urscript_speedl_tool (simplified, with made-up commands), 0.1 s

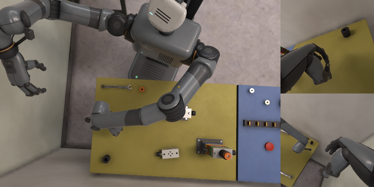R -354 654 111, 17 98 -1, -7 0 -100, 61, tips 17 8 124, 27 85 125, 6 86 124, -13 40 66. L -145 1063 -93, -1 100 0, -54 -1 84, 2, tips 17 -32 107, 25 -57 109, 6 -45 63, -13 -42 57. Base. Camera 1126, 0 100 9, 100 0 0

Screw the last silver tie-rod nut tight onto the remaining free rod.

right: speedl(in_tool([0.000, 0.000, 0.000, 0.00, 0.00, 0.00]), a=5)
right: rq_move(94)
right: set_thumb([0.000, 0.000, 0.000])
right: set_index([0.000, 0.000, 0.000])
right: set_middle([0.000, 0.000, 0.000])
right: set_ring([0.000, 0.000, 0.000])
left: speedl(in_tool([-0.066, -0.022, -0.224, 0.00, 0.00, 0.00]), a=5)
left: rq_move(255)
left: set_thumb([0.000, 0.000, 0.000])
left: set_index([0.000, 0.000, 0.000])
left: set_middle([0.000, 0.000, 0.000])
left: set_ring([0.000, 0.000, 0.000])
set_base([0.000, 0.000, 0.00])
